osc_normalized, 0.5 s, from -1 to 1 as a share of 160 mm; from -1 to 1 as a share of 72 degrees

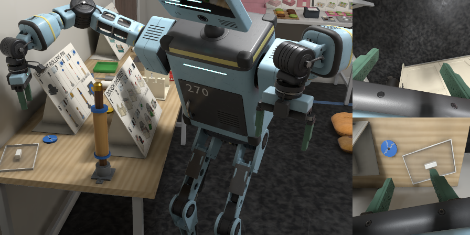R 477 -568 209, -5 6 -100, 81 59 -1, 64. L 462 388 363, 0 0 -100, 0 100 0, 110. Base. Camera 1392 655 887, -76 -47 -45, -54 84 3

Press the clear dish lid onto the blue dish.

[0.275, 0.065, -0.629, -0.031, -0.032, 0.064, -0.16, 0.000, 0.000, 0.000, 0.000, 0.000, 0.000, -1.00, 0.000, 0.000, 0.000]
